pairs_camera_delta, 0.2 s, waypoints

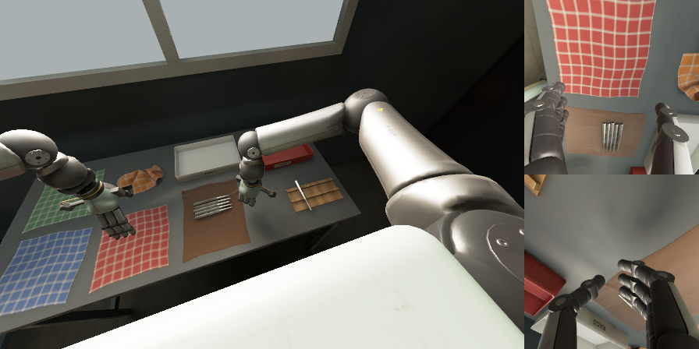R -47 85 728, -8 45 89, -38 81 -44, 18, tips 0 -19 145, 23 18 146, 0 17 147, -23 18 147. L -460 130 593, -1 58 81, -31 -77 55, 126, tips 0 76 145, 23 -74 147, 0 -74 147, -23 -74 147. Base. Head -18 54. Camera 1544, 0 -59 -81

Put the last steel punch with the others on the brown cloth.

R: position x=+36 y=-8 z=+3 rotation rx=-3.6 ry=+2.8 rz=+7.2 thumb thumb_x=+0 thumb_y=+0 thumb_z=+0 index index_x=+0 index_y=+0 index_z=+0 middle middle_x=+0 middle_y=+0 middle_z=+0 ring ring_x=+0 ring_y=+0 ring_z=+0 | L: position x=+0 y=+0 z=+0 | base forward=+0 left=+0 turn_left=+0.0
